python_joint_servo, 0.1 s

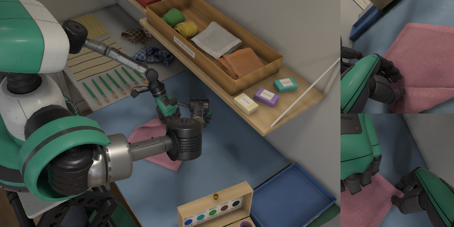R joints 79 11 -116 56 88 -30 14, 562 2 37, -12 -8 -99, 77 62 -14, 0, tips 16 43 122, 20 57 125, 4 56 124, -13 53 121, -27 55 109. L joints 68 37 -101 75 115 -38 -66, 469 90 25, 0 0 -100, -11 99 0, 18, tips 15 -31 124, 21 -64 125, 4 -63 125, -12 -64 121, -28 -66 109. Torso joints 348. Base. Camera -26 -653 1092, 38 55 -75, 83 -56 1
right.servo_j([1.376, 0.184, -2.032, 0.983, 1.541, -0.528, 0.239])
right.gripper.move(0.000)
right.move_thumb(0.016, 0.043, 0.122)
right.move_index(0.020, 0.057, 0.125)
right.move_middle(0.004, 0.056, 0.124)
right.move_ring(-0.013, 0.053, 0.121)
right.move_little(-0.027, 0.055, 0.109)
left.servo_j([1.190, 0.641, -1.762, 1.316, 2.001, -0.659, -1.145])
left.gripper.move(0.018)
left.move_thumb(0.015, -0.031, 0.124)
left.move_index(0.021, -0.064, 0.125)
left.move_middle(0.004, -0.063, 0.125)
left.move_ring(-0.012, -0.064, 0.121)
left.move_little(-0.028, -0.066, 0.109)
torso.move(0.348)
base.move(0.000, 0.000, 0.000)

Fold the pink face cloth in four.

right.servo_j([1.372, 0.181, -2.031, 0.977, 1.544, -0.527, 0.235])
right.move_thumb(0.017, 0.053, 0.118)
right.move_index(0.020, 0.050, 0.122)
right.move_middle(0.004, 0.054, 0.123)
left.servo_j([1.190, 0.624, -1.786, 1.290, 2.029, -0.640, -1.167])
left.gripper.move(0.019)
left.move_thumb(0.015, -0.031, 0.125)
left.move_index(0.021, -0.063, 0.125)
left.move_ring(-0.012, -0.065, 0.121)
left.move_little(-0.027, -0.066, 0.109)
torso.move(0.349)
